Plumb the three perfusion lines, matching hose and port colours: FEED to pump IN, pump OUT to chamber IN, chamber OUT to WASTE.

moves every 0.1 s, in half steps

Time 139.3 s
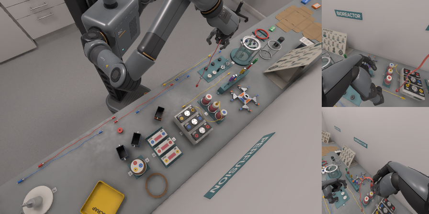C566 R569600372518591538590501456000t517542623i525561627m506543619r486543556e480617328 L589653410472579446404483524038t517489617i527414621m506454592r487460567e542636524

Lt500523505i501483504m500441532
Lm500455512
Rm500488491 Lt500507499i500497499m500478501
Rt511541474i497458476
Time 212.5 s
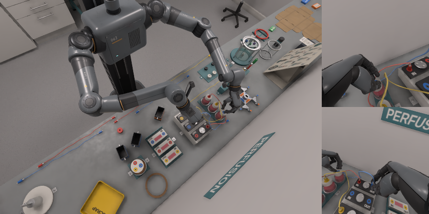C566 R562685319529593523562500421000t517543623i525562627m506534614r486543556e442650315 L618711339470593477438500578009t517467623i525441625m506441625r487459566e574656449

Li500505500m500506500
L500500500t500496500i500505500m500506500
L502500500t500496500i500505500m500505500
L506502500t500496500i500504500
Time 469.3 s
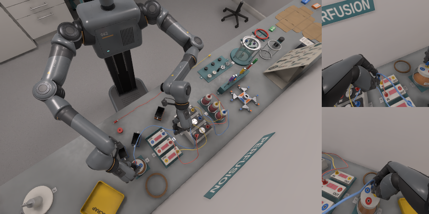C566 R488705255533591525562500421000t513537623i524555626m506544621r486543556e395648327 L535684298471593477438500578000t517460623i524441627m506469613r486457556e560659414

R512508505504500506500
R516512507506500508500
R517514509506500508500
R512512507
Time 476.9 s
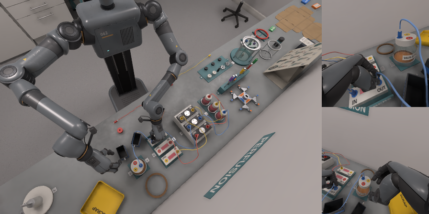C566 R464685264529593523562500421033t517522623i526572624m506571624r487540566e369634334 L507731294470593478438498579000t517460623i524441627m506469613r486457556e542680408

L500512500
L500516502
L498520504
L498524504502500500500e498502498
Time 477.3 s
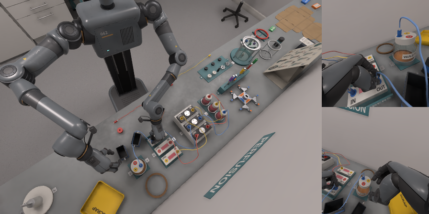C566 R464684264529593523562500421033t517522623i526572624m506571624r487540566e369634334 L506733294470593477438499579000t517460622i525441627m506469613r486457556e541681408

L500530504
L502534504
L502536504t509455469i497539481
hold
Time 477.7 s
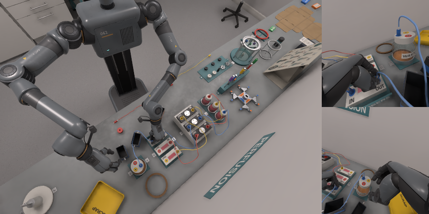C566 R464684265529593523562500421033t517522623i526572624m506571624r487540566e369634334 L506734294470592477439500579000t516458622i525440627m506469613r486457556e541681408

hold
hold
L506524502
L506516502
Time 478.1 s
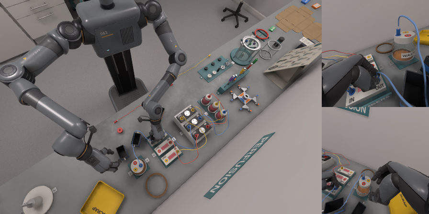C566 R464684265529593523562500421033t517522623i526572624m506571624r487540566e369634334 L506734294470593477439500579000t516458622i525439628m506468613r486457556e541681408

L508512502
L508510502
L508514502
L508518502
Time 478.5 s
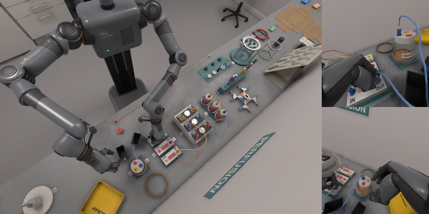C566 R464684264529593523562500421033t517522623i526572624m506571624r487540566e369634334 L506733294470593478439499579000t516458622i525439627m506468613r486457556e542681408

L508524502
R502502498 L508532502
L508538502
L508542502
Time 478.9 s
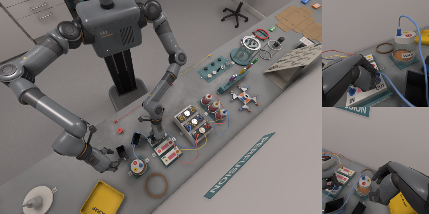C566 R464684265530593523562500421033t517522623i526572624m506571624r487540566e369634334 L506734294469592476439500579000t516458622i525439627m506468613r486457556e541682408

L508544502
hold
hold
hold
L506522502
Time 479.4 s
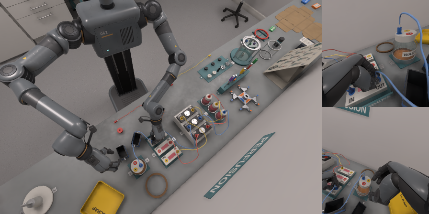C566 R464684265529593523562500421033t517522623i526572624m506571624r487540566e369634334 L507735294470592477439500579000t516458622i525439628m506468613r486457556e541682409

L504512502
L502504502
L500496502
L500496502
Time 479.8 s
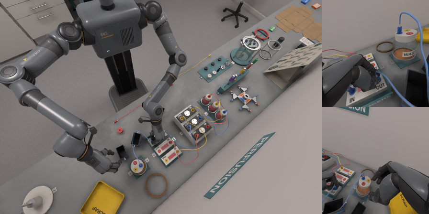C566 R464685264529593523562500421033t517522623i526572624m506571624r487540566e369634334 L506735294470593479438498579000t516457622i525439628m506468613r486457556e541682408

L500496502
hold
hold
R495494510498504502500 Lt507466480i497532487m500502498
R489488521498506502500 Lt502487495i499511497m500501499
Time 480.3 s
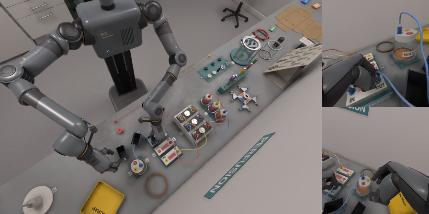C566 R464684265529593522560500420033t517522623i526572624m506571624r487540566e368634335 L506735294470593479438498579000t516458622i525439628m506468613r486457556e541682408

R482476541496510506500 Lt500501500i500499500m500499500
R473470552494516508500 L502496502i500499500m500498501
R470466558493516510500 L504492502t499502500i500499500m500497501
R473468554493516510500 L506490504t498502499i500499499m500496501
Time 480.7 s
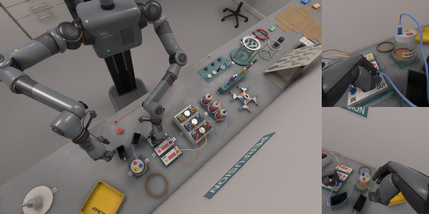C566 R458677276525596515551500414033t517522623i526572624m506571624r487540566e359627342 L507734295470593479438498579000t518459622i525434628m506467613r486457556e542682409

R482476539496512508500 L511484509t498506500i500496499m500489504r500501502e518488507
R491486523498506504500 L519476515t498514501i501494497m500477508r500501505
R497494512500502502500 L525462520t499521503i501492496m500473510r500501505
L529448524i501495498m500472509r500501505
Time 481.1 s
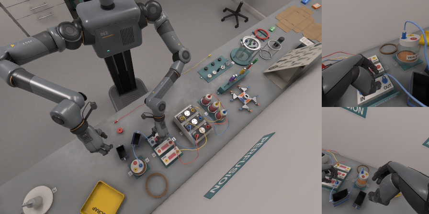C566 R455675281523597512547499412033t517522623i526572624m506571624r487540566e355624346 L511727298470593478438499579020t517473623i526428624m506444621r487458561e547679411

L525432522t500509501i500498499m500482504r500501505
L521422517i500501500m500489502r500501504
L517418515502502498500i500502500m500495501r500501503e530462506
L517418515r500501502e530458504
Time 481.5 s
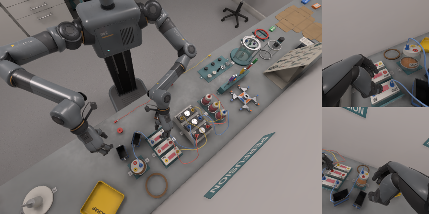C566 R456675281523597512547500412033t517522623i526572624m506571624r487540566e355624346 L516709302471593479439499579033t517478623i526428624m506430624r487459566e554673415

L529422524502504498500
R500500500 L542430535502506496500
L553438545502508496500
L559444552504510496500
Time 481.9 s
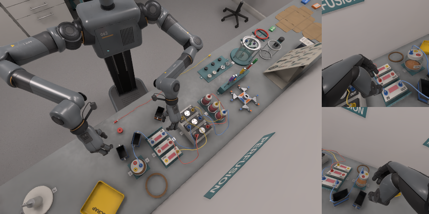C566 R455675281523597512547500412033t517522623i526572624m506571624r487540566e355624346 L526694311472594481443499582033t517478623i526429624m506430624r487460567e562665421

L563448554504510494500
L563448554504508494500e534454560
L563446554504508494500
L563446554502510494500
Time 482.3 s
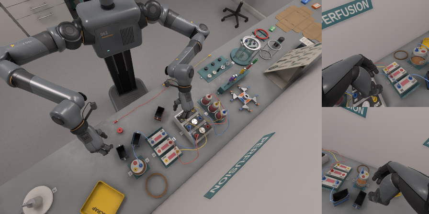C566 R455675281523597512547500412033t517522623i526572624m506571624r487540566e355624346 L540682323476596485449500586033t517478623i526429624m506429624r487460567e569655434

L555454549502508496500
L548460541502506496500
L534472528502504498500
L521484517502504498500
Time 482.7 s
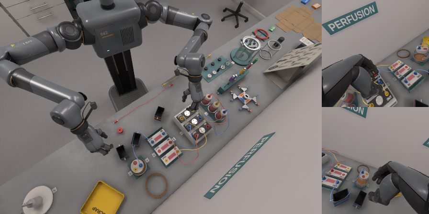C566 R456675281523597512547500412033t517522623i526572624m506571624r487540566e355624346 L549675331477596487452500588033t517478623i526429624m506429624r487460567e572648445

L508492506
hold
L500500500
hold
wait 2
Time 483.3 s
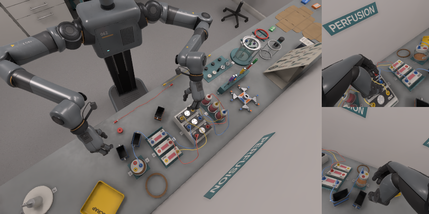C566 R455675281523597512547500412033t517522623i526572624m506571624r487540566e355624346 L550674331478597488453500588033t517478623i526429624m506429624r487460567e572647446

B496500501
B486500505
B472500510
B459499515
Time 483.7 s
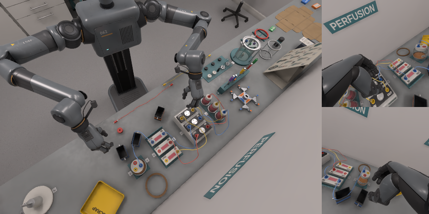C566 R455676285523597513548500412033t517522623i526572624m506571624r487540566e354624350 L549675337477597488452500588033t517478623i526429624m506429624r487460567e569647453

B449499519
B444499519
B443499518
B446499518
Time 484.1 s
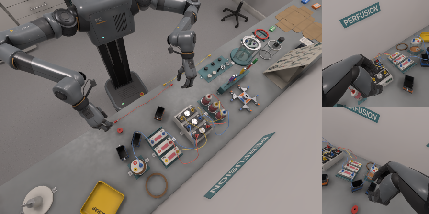C566 R452674309522597513553499415033t517522623i526572624m506571624r487540566e347624366 L543674366479597486447501585033t517478623i526429624m506429624r487460567e557647481

B454499516
B465500511
B479500506
hold
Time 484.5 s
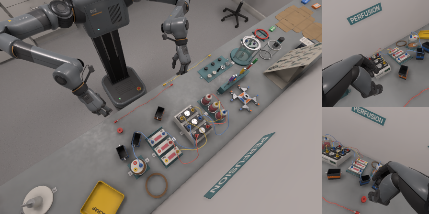C566 R448674324522597514556499417033t517522623i526572624m506571624r487540566e342624376 L537674384479597485444501583033t517478623i526429624m506429624r487460567e547647500

hold
hold
hold
hold
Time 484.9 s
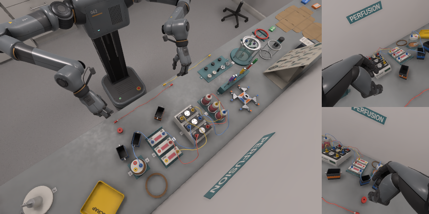C566 R450675322521597515557500418033t517522623i526572624m506571624r487540566e343624376 L538675383479597486444500583033t517478623i526429624m506429624r487460567e547647500

hold
hold
hold
hold
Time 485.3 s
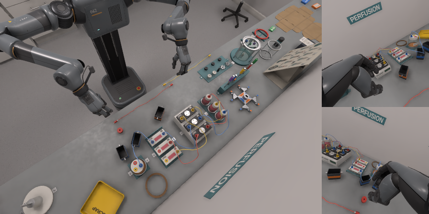C566 R449675322522597514557500418033t517522623i526572624m506571624r487540566e343624376 L538674383479597485444500583033t517478623i526429624m506429624r487460567e547647500

hold
Rt500500501
Rt500495502i501506502m500495497
Rt500484502i502518502m500481484
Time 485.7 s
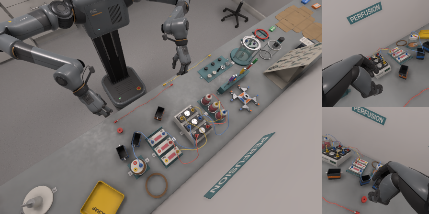C566 R449675323522597514557499418034t517521624i526573625m506570624r487540566e343624376 L538674383479597485444500583033t517478623i526429624m506429624r487460567e547647500

Rt500473500i503528500m500475467
Rt500471497i502526497m500480459
Ri502516497m500492469
Rm500498486
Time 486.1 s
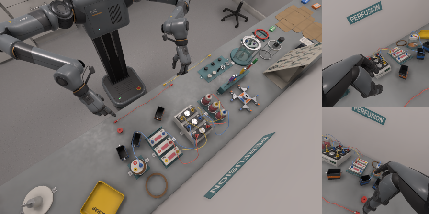C566 R449675322522597514557500418066t517491623i529603624m506544581r487540566e343624376 L538674383479597485444500583033t517478623i526429624m506429624r487460567e547647500

Rm500499494
Rm500500497
R502500502t500503501i499492501
R506504506t500509501i498486501 L504498506
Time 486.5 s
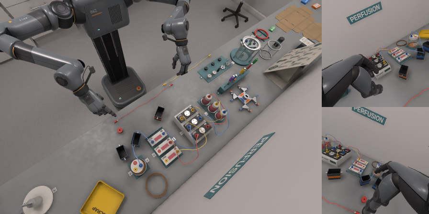C566 R449675323522597514557499418067t517489622i528600625m506544575r487540566e343624376 L538674383479597485444500583033t517478623i526429624m506429624r487460567e547647500

R511510513498502502500t500511502i498485499 L507496512
R521518521498504504500t500511501i499488493 L511494519498500502500
R528522528498504504500t500510497i499487486 L517492525
R536528534498504504500t500511491i499489486 L520492533500500502500
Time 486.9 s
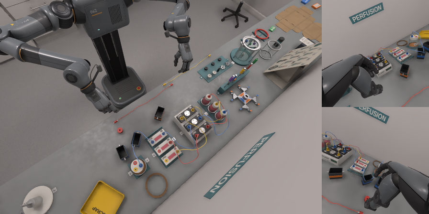C566 R454679328519597512555500416042t517504623i527580615m506544575r487540566e345626374 L541673388478596485444501583033t517478623i526429624m506429624r487460567e547646504

R540532538498504506500t500511487i499490491 L522490535500500502500
R540532540498504506500t500511487i499490497 L522490535498500504500
R538532538496506506500t500510491i499489499 L522490535
R540532536496506506500t500510496i499495500 L522490535498500502500
